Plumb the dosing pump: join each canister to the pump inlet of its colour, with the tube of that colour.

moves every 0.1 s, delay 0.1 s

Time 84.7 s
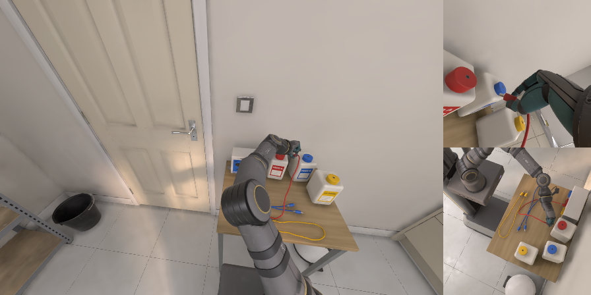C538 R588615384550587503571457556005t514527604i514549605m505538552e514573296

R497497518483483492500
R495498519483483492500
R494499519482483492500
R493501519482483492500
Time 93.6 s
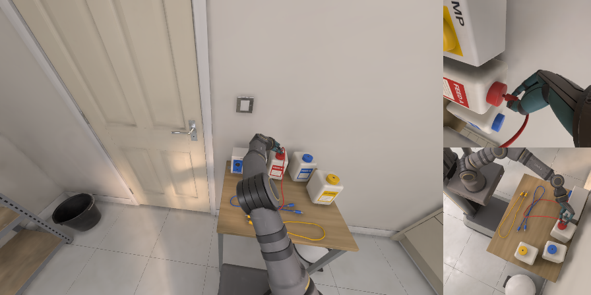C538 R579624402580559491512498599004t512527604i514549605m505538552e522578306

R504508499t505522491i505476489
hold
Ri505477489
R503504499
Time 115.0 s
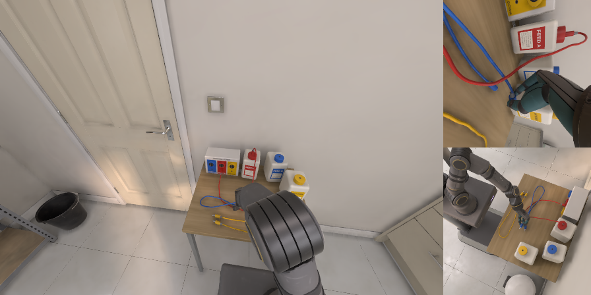C538 R548659347555583489520500598003t512529604i513551606m506538553e523560274

R501440536507502522500
R502442538508502523500
R504447538508502523500
R506453538508502523500
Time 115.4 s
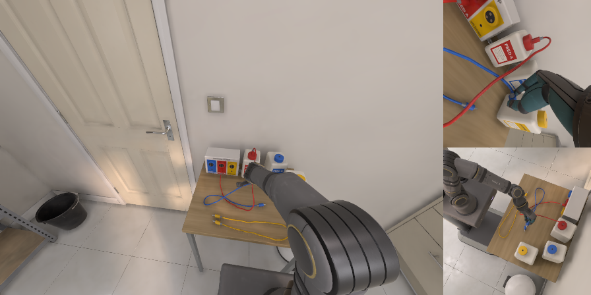C538 R547640358534594493523498597003t512529604i513551606m506538553e535556268

R508459537508502524500
R510465537508502524500
R512471536508502524500
R514476534508502524500t502514496i502486495
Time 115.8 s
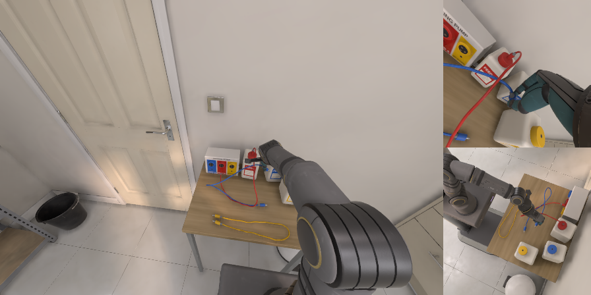C538 R548627370509600501527497596003t512529604i513551606m506538553e538556269

R517481533508502524500t503516495i503484494
R519485531508502524500t503518493i503481492
R522490529509502524500t503521492i504479491
R524494527509502524500t503523490i504477490
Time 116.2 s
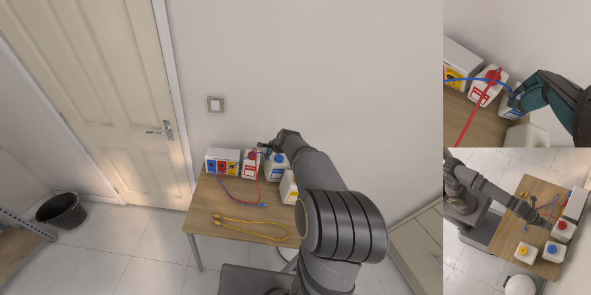C538 R552620381483598509530497595003t513529604i513551606m506538553e540558276

R527498525509502524500t503525489i505475489
R530501522508502525500
R533505520508502525500t503522491i503478490
R536507517508503525500t503523490i504476489
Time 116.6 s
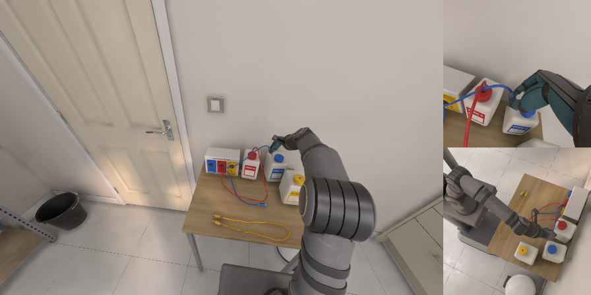C538 R559618390458589517533497594002t513530604i513551606m506538553e546562284

R537510513508503523500t503522491i504478490
R537511510507503522500t503519493i503481492e527521520
R533510506506502518500t502512496i501487496
R526508504505501514500
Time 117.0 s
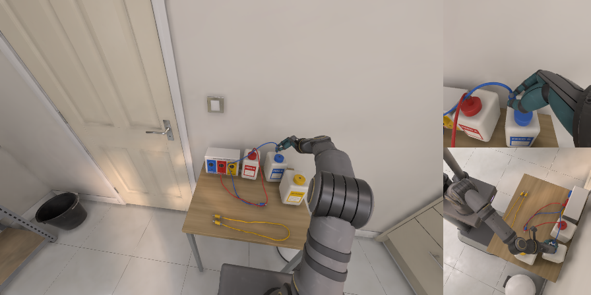C538 R570621395437573525536499593002t513530604i516551606m506538553e555568292

R516504502t505511496i494487495
R508502501t507511497i499486495
hold
Rt503512496i501487495
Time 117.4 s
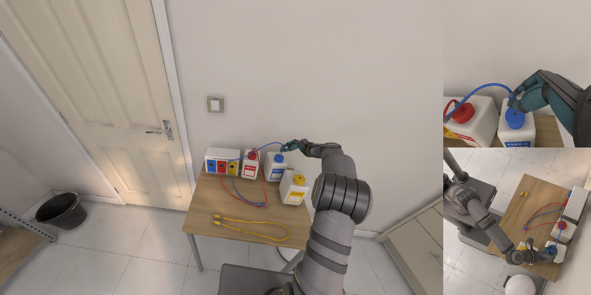C538 R576622396429564529537499593003t513529604i513551606m506538553e560572295

hold
hold
hold
Rt499513496i502488496
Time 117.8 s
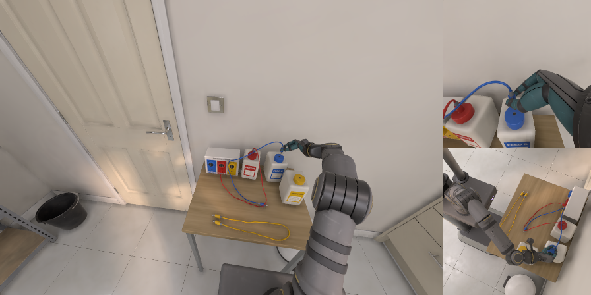C538 R577622396429564529537499593003t516529605i513551606m506538553e560572295

hold
hold
hold
hold
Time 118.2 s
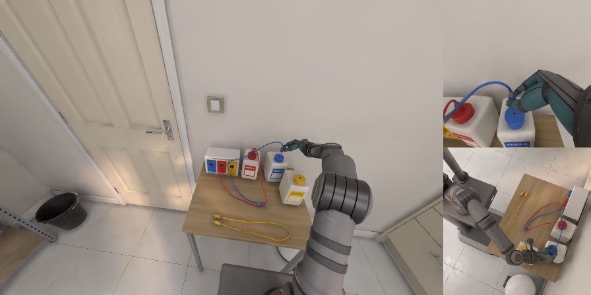C538 R577622396429564529537499593003t515529605i513551606m506538553e560572295

hold
hold
hold
hold
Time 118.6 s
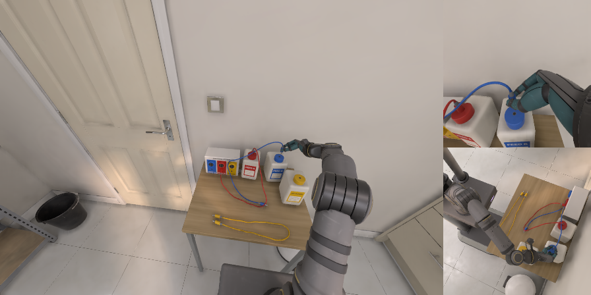C538 R577622396429564529537499593003t515529605i513551606m506538553e560572295

hold
hold
hold
Rt499513495
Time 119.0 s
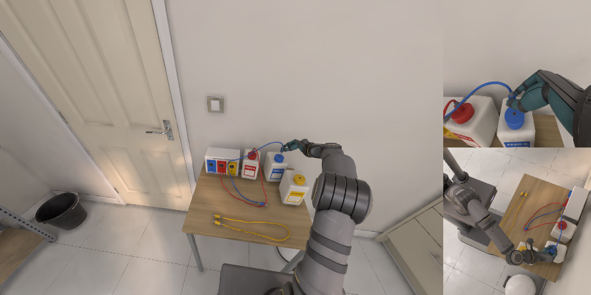C538 R577622396429564529537499593003t515529605i513551606m506538553e560572295

hold
hold
hold
hold
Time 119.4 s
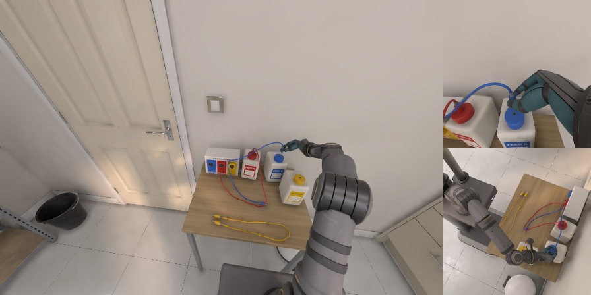C538 R577622396429564529537499593003t513529604i513551606m506538553e560572295

hold
hold
hold
hold
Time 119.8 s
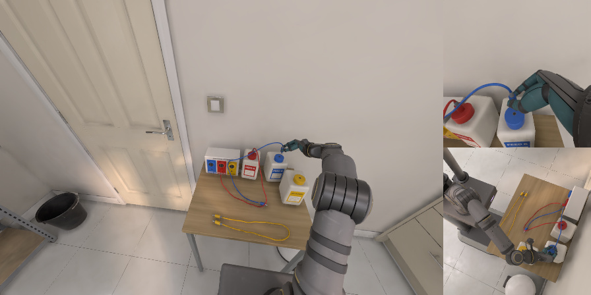C538 R577622396429564529537499593003t513529604i513551606m506538553e560572295

hold
hold
hold
hold
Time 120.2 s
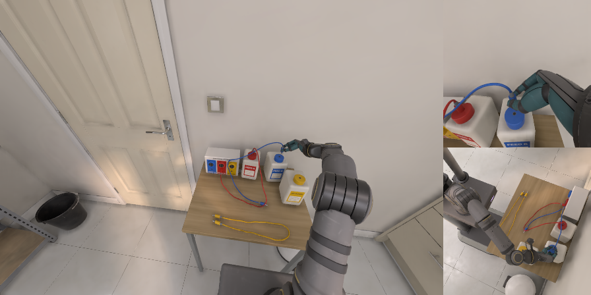C538 R577622396429564529537499593003t513529604i513551606m506538553e560572295

hold
hold
hold
hold
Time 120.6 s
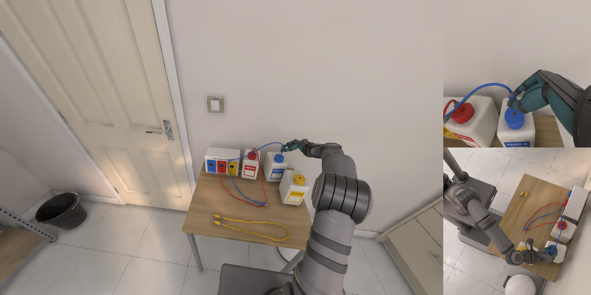C538 R577622396429564529537499593003t513529604i513551606m506538553e560572295

hold
hold
R500505499503500501500
R500511499505500502500
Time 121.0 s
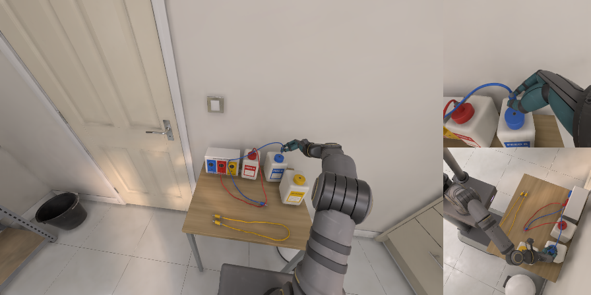C538 R577622396429564529537499593003t513529604i513551606m506538553e560572295

R500514498505500502500
R499513499504500502500
hold
R500504499
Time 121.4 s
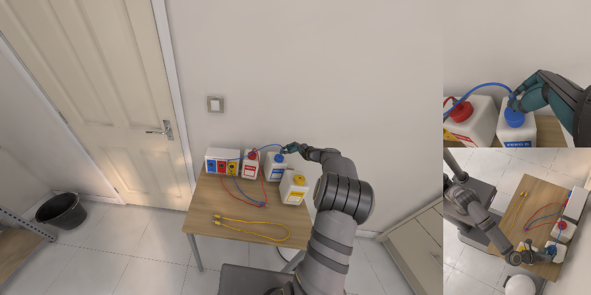C538 R576626396428561532537496593003t513529604i513551606m506538553e562573295

hold
hold
hold
hold
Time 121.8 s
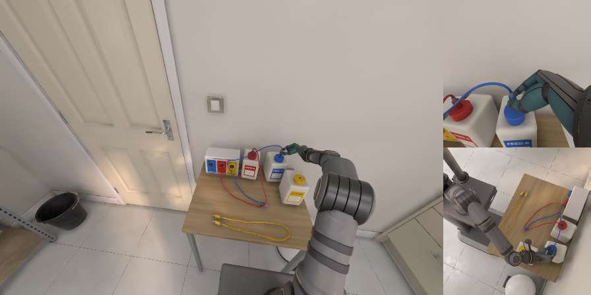C538 R576627395427561532537495593003t513529604i513551606m506538553e562573295

hold
R499500500
R498500500
R497500500
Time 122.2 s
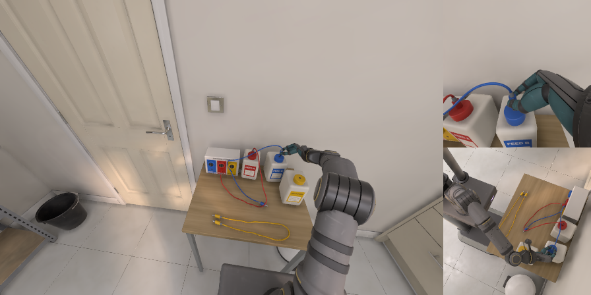C538 R576627395427561532537495593003t513529604i513551606m506538553e562573295

R498500500
R499502500
R500504500
hold
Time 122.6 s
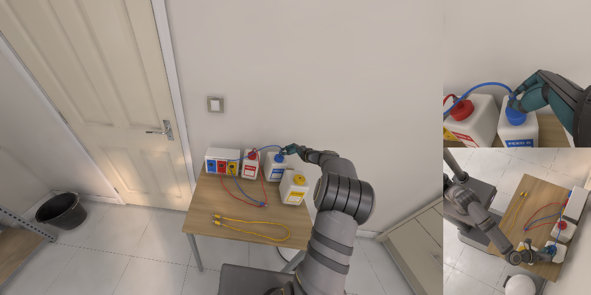C538 R575627395427561532537495593003t513529604i513551606m506538553e562573295

hold
hold
hold
hold
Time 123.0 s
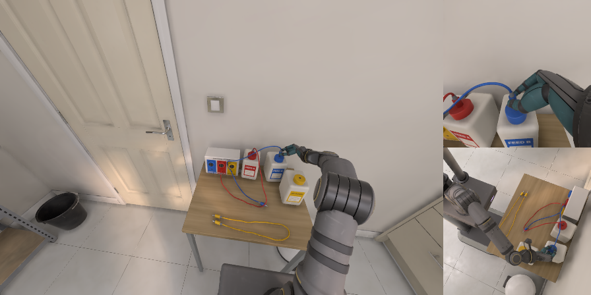C538 R575628395427561532537495593003t513529604i513551606m506538553e562573295

hold
hold
R501501500
R501502500
R501503500t502513496
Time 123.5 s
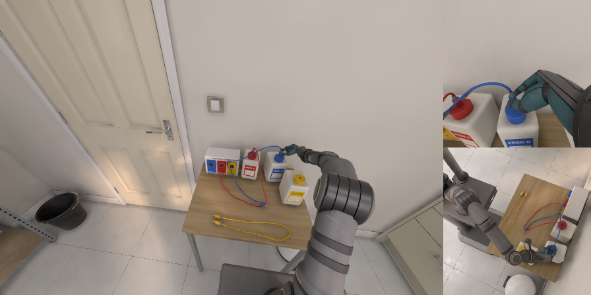C538 R575628395427561532537495593003t513529604i513551606m506538553e562573295

R501503500
hold
Rt501515495i502485495
Rt501517493i503483494
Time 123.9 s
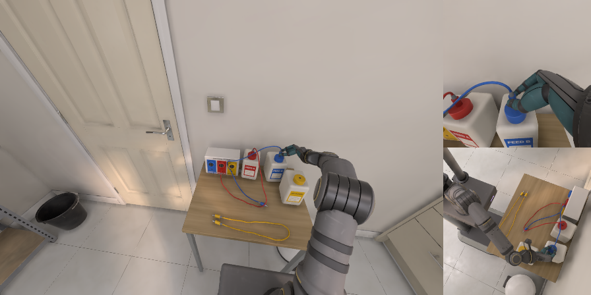C538 R576629395427560533537495593003t514529604i513551606m506538553e562573295

Rt502520492i504480492
Rt502522491i504478491
Rt502523490i503475489
Rt501524489i499474488
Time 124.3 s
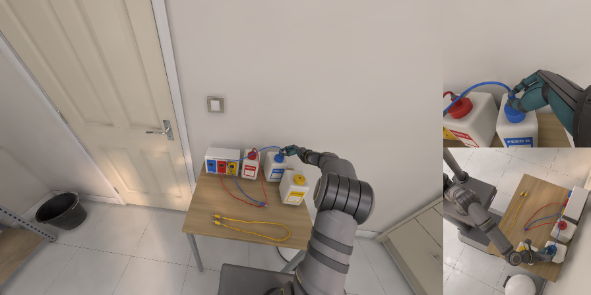C538 R576629395427561532537495593002t515530604i518551606m506538553e562573295

Ri503474488
Ri504475488
hold
hold
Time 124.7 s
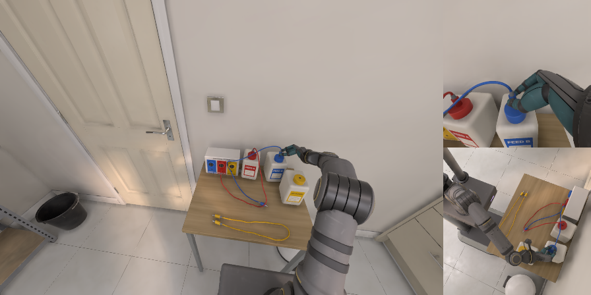C538 R576629395427560533537495593002t514531604i513551606m506538553e562573295

hold
R500503500
R499505500
R499506500
R500507500
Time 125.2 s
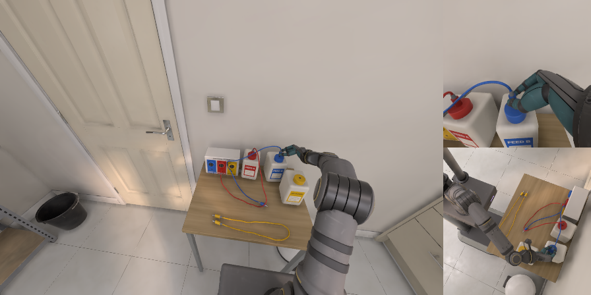C538 R576629395427560533537495593001t514531604i513551606m506538553e562574296

R501507499500500500500
R502507499
hold
hold
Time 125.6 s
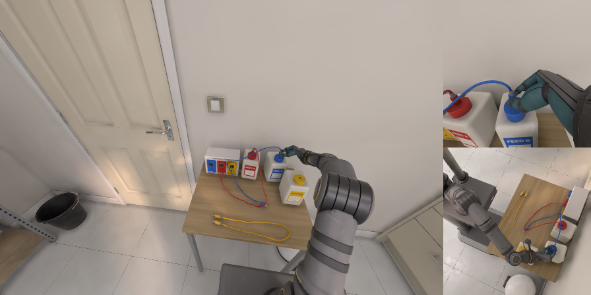C538 R576630395427560533537494593001t514531604i513552606m506538553e562574296

R500503500
R500501500
R500500501
hold
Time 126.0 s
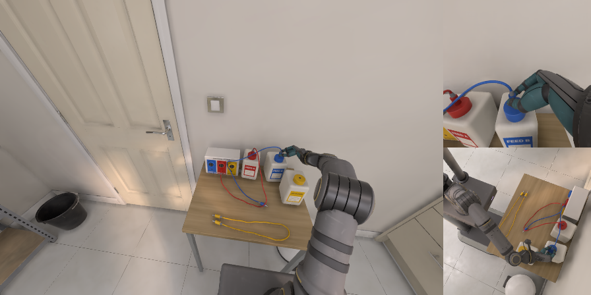C538 R576630395427560533537494593001t514531604i513552606m506538553e563574296

R500500500
hold
hold
hold
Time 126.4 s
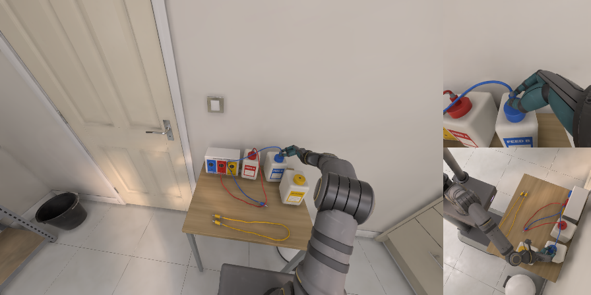C538 R576630395427560533537494593001t514531604i513552606m506538553e562574296

hold
Rt500512496i502486496
Rt501500500i500499500
Rt500499500i500501500
Rt500498500i500501500
Rt500498499i500501499
Rt500498500i500502500
Rt499495500i499503499m500499504
Rm500499506
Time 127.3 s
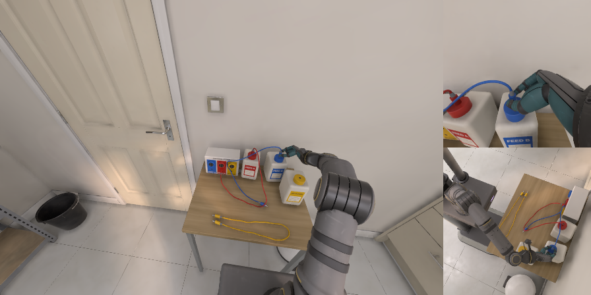C538 R576630395427560533537494593006t514528604i513555606m506538553e562574295

Ri500501499m500499507
Ri500499500m499500505
R500498501498500496500m499500504
R499496501495501489500i500499500
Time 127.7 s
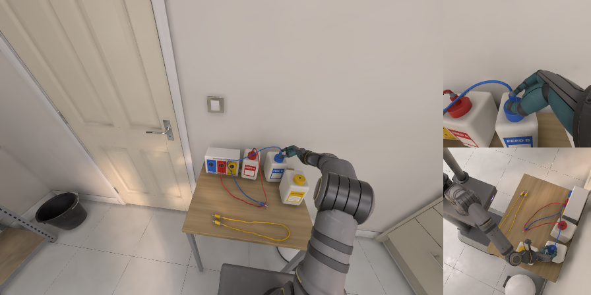C538 R576630395427560533537494593010t513524604i513557605m506536559e562574295

R498494501492501482500m500500502
R497492501490501478500
R497492502489501477500
R497492502489501477500
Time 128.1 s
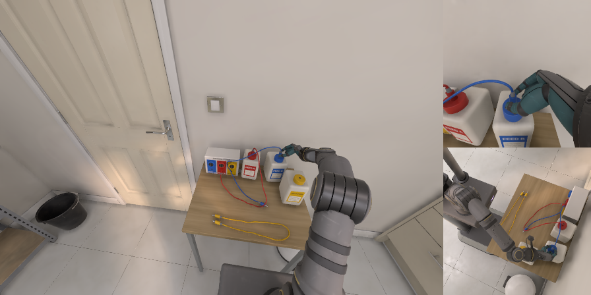C538 R576630395438573529537495593010t513523604i513556605m505536562e558571295

R497492503489501477500
R497492502489501477500
R497493502489501477500
R497493502489501476500
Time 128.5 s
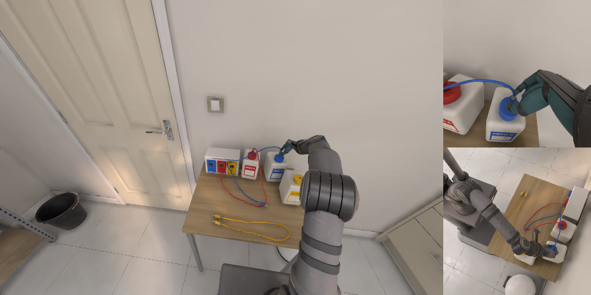C538 R575628396459589519537497593010t513523604i513556605m505536562e551569295

R496494502489501476500
R496495502489501476500
R496497502489501477500
R497498502489501477500
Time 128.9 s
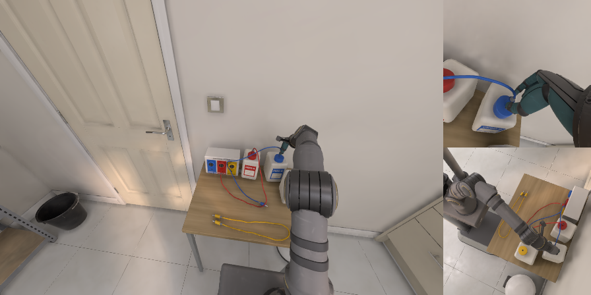C538 R575626396484598508537499593010t513523604i513556605m505536562e543570296

R497499502491500481500
R498499501494500487500
hold
hold
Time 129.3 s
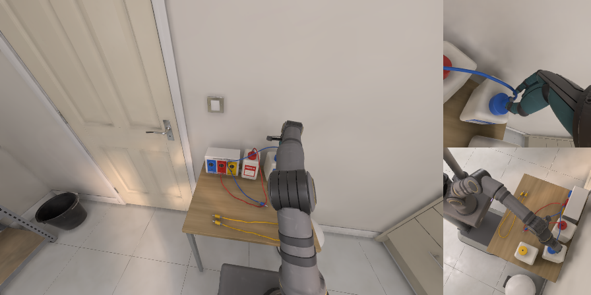C538 R575626396506600498538500593010t513523604i513556605m505536562e536573299

R501500500i500499500
Rt500506499i501493498m500500499
Rt500501500i500498500m500501500
Rt500505499i501495499
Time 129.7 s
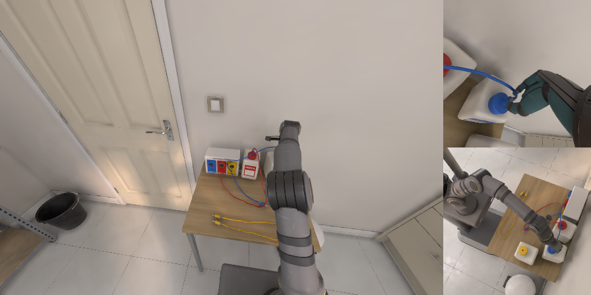C538 R575625396508600497538500593009t513524604i513554605m505536562e536573299

Rt501512496i502489496m500500498
Rt500501500i500498500m500500501
Rt500508498i500493498m500500499
Rt501513495i502488495m500500497
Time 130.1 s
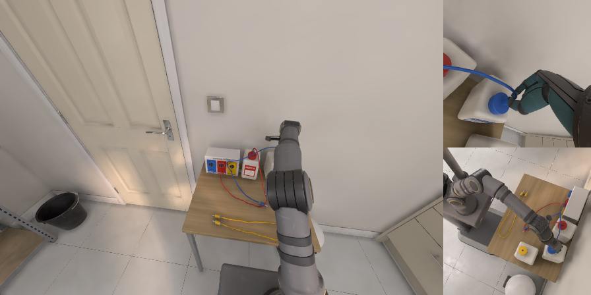C538 R575626396508600497538500593000t514531603i514547603m505537561e536573299

Rt501512496i502489495m500500497
Rt500507498i501493498m500500497
Rt500504499i499496499m500500497
Rt500500501i499500500
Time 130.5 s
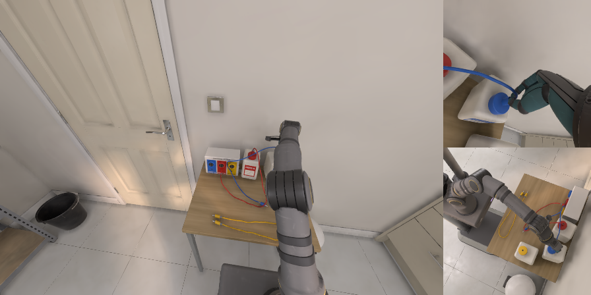C538 R575626396508600497538500593000t513532603i515546603m505537558e536573299

Rt500499501i499501501m500500497
Rm500500499
R501501499
Rt500501500i500499500m500500502
R501501499
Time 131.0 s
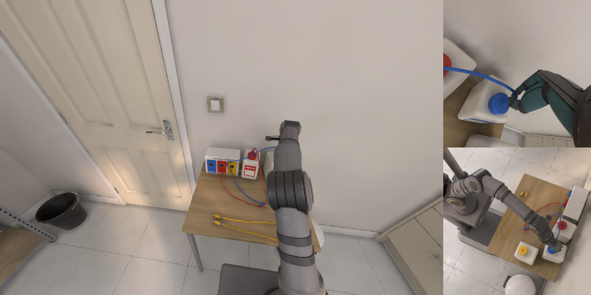C538 R575626396508600497538500593000t513530604i513548605m505537555e536573299

Ri500499500m500500503
hold
Rt500499500m500500502
hold
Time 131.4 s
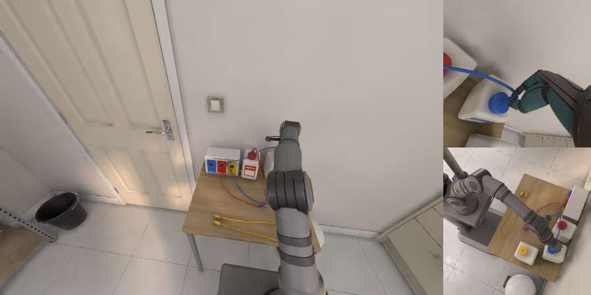C538 R575626396508600497538500593000t513531604i513548605m505537558e536573299

Rt500501500m500500501
Rt501505499i501495499m500500499
R501500501t501506498i501495498m500500498
Rt501506498i501494498m500500497
hold
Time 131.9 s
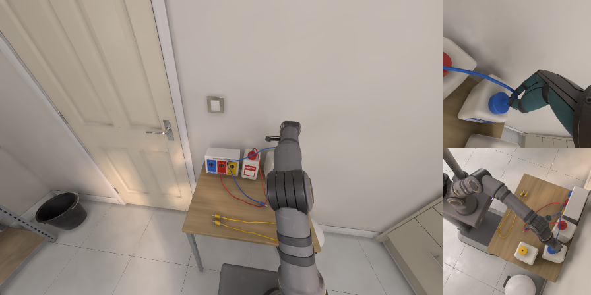C538 R575626396508600497538500593000t513531604i514547605m505537558e536573299

Rt500504499i500496499m500500497
Ri500497499m500500498
Rm500500499
hold
R501502499t500507498i501494498
R501506499t501509497i502491497m500500499
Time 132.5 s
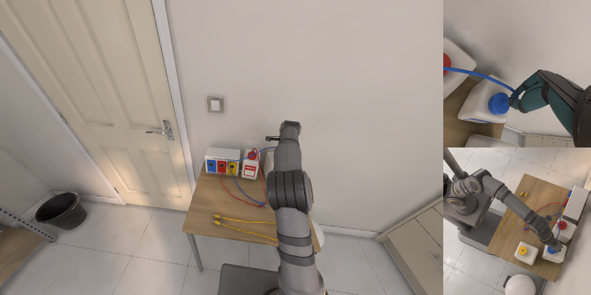C538 R575626396508600497538500593000t513531604i514546605m505537555e536573299

R500509499t501509497m500501498
R500512499t501511496i502489496
R500515499t500506498i500493497m500500499
R501516499t500507498i500492497m500500501
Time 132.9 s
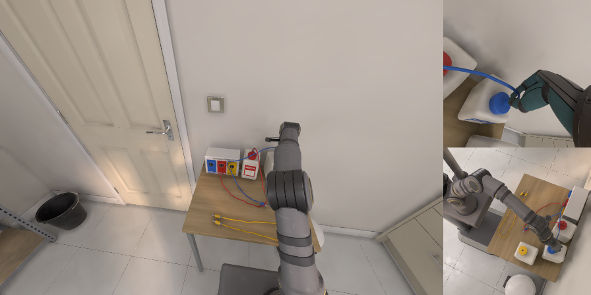C538 R575627396508600498538499593000t513533603i514547605m505538554e536573299

R501518498t500508498i501491497m500499502
R501520498t501509497i502490496
R502516499t500509497i502488496
R503510498t500507497i502489496m500500501
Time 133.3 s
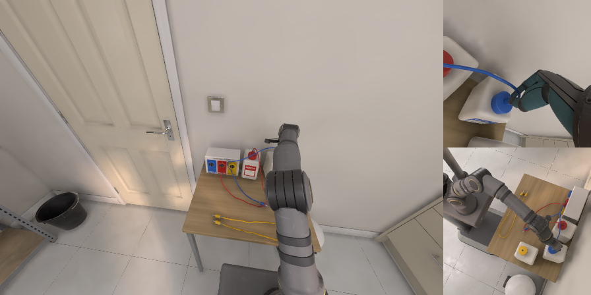C538 R574628397508600499537498593000t514535603i514548605m506537555e536573299

R504507498t499502499i501493498m500500501
R504505498
R503503498m500500502
hold
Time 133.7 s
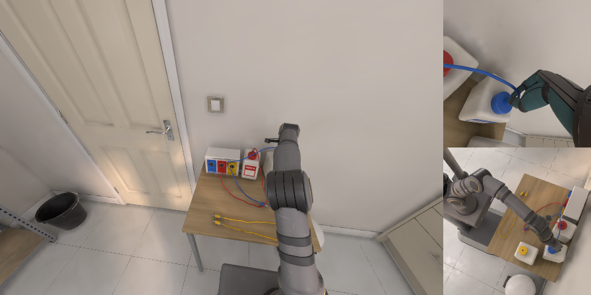C538 R574628397508600498537499593000t514534603i514548605m506537556e536573299

Rt499505498i501492497
Rt499506498i501491497
R503504498t499507498i501489497
Rt499508497i501489496m500500499
Rt500509497i502488495
Rt500511496i502487495
Rt500512495i502486494m500500499
R502501500t500513495i503485494m500500499
R501499501t500510496i502488495
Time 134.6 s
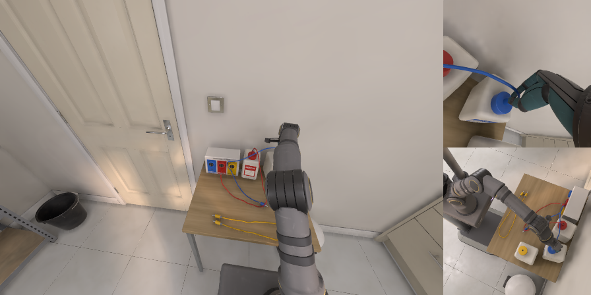C538 R574628396508600498537499593000t514534603i513547605m506537557e536573299

R501498501t500503499i501496499
Rt500499500i498501500m500500501
R501499500t500499500i499502500
Rt500498500i499503500
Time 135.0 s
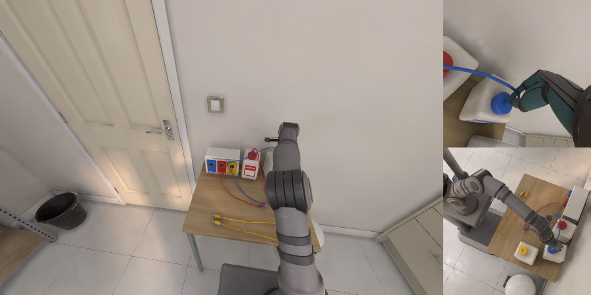C538 R574628397508600497538500593000t514534603i514547605m506537556e536574300

Rt499497500i499504500
Rt499493500i499507500m500500501
Rt499491500i499507500m500500502
Rt499493501
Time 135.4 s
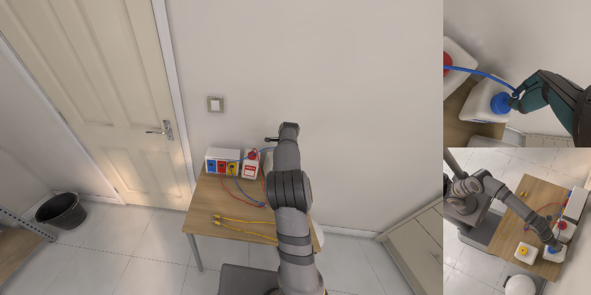C538 R574628397508600497538500593003t514529604i513552605m506537558e536574300

Rt499495501m500500502
R501499500t499496501i500503500m500500502
R500496500e497501501
R500492500t500498500m500500502
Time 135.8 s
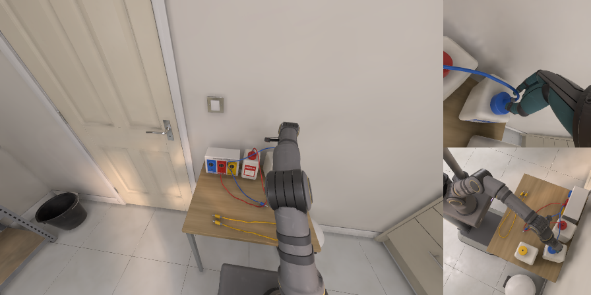C538 R574627397508600497538500593012t513522605i513557605m506537560e536574300

R499486500i500501500
R499482500t500499500
R499479501m500500501
R499479501
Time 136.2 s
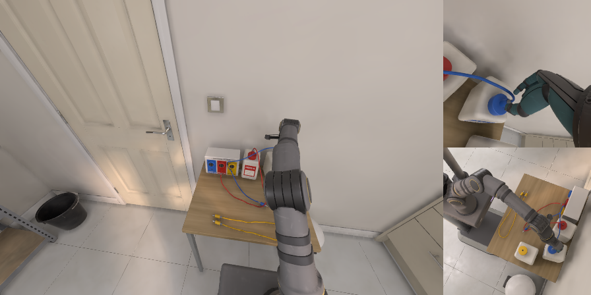C538 R574623397508600497538500593015t513521605i513558605m506537562e535574300

R500485500
hold
hold
R501499500
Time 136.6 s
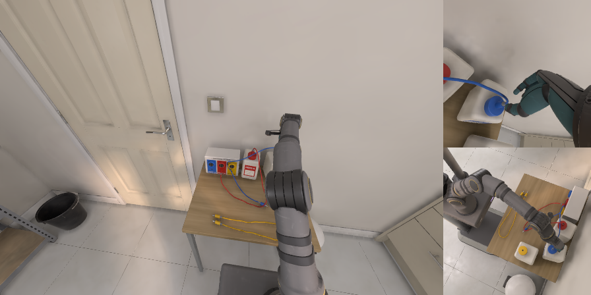C538 R574619397508600497538500593015t513520605i513558605m506537562e536574299

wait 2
R492492504499501499500
R483484509498502497500
R469475512497503495500
R458472511496504493500
